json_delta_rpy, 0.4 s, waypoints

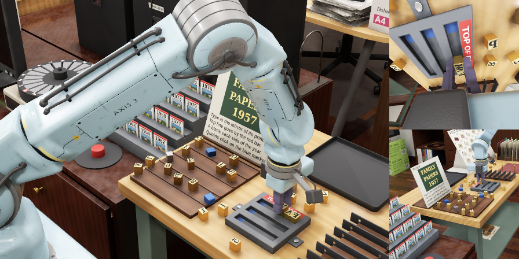R 556 -187 32, 0 0 -100, 100 -1 0, 16. Base. Camera -194 -706 769, 60 61 -53, 71 -70 -1

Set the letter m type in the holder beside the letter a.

{"arm": {"position": {"x": 0.3, "y": -2.6, "z": -8.1}, "rotation": {"roll": 0.0, "pitch": -0.1, "yaw": 0.0}, "grip": 0.14}, "base": {"forward": 0.0, "left": 0.1, "turn_left": 0.0}}
